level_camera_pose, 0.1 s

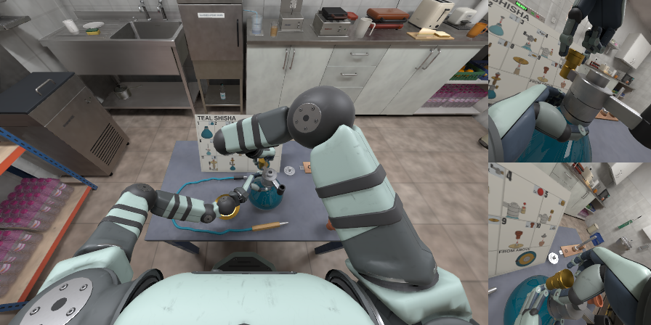R 75 524 378, 1 100 3, 88 -2 47, 31, tips 12 9 104, 13 69 105, 5 37 62, -8 33 55. L 99 613 325, 97 22 8, 9 0 -100, 50, tips 13 -11 105, 17 -71 105, 4 -76 105, -10 -86 102. Base. Head 0 55. Camera 1460, 0 82 57, 100 0 0
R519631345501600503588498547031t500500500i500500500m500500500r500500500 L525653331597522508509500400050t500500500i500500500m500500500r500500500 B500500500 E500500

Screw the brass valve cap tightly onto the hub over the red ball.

R518631344501600502584498555031 L525653331597522509509500400036t498474494i500516498m500510499r500504501
